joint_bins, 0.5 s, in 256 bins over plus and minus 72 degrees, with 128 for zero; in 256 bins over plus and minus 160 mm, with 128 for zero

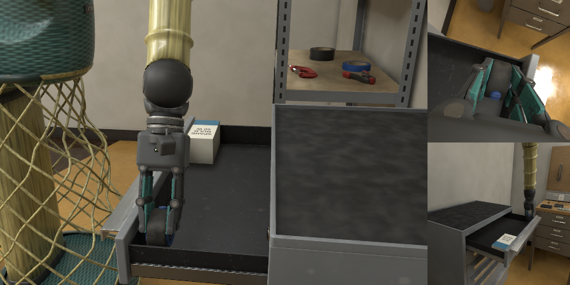R joints 116 11 -37 103 46 -8 21, 597 -708 931, 0 -41 -91, -100 0 0, 32. Torso joints 792. Camera 769 -1290 1308, -13 92 -37, 99 13 0

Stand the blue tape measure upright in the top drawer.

124 131 130 125 128 130 128 0 128
